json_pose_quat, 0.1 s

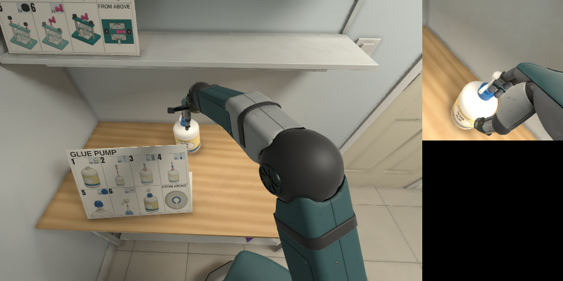R 393 600 257, -12 12 -98, 70 72 0, 52, tips 15 13 124, 21 81 125, 4 80 125. Base. Head 34 50. Camera 4 216 779, 53 36 -77, 56 -83 0
{"arm": {"position": [0.393, 0.600, 0.257], "rotation": [0.081, -0.373, -0.923, -0.034], "gripper": 0.052, "thumb": [0.015, 0.013, 0.124], "index": [0.021, 0.081, 0.125], "middle": [0.004, 0.080, 0.125]}, "base": [0.000, 0.000, 0.000], "head": [0.593, 0.875]}

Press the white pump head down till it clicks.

{"arm": {"position": [0.393, 0.600, 0.256], "index": [0.021, 0.080, 0.125]}, "head": [0.590, 0.873]}
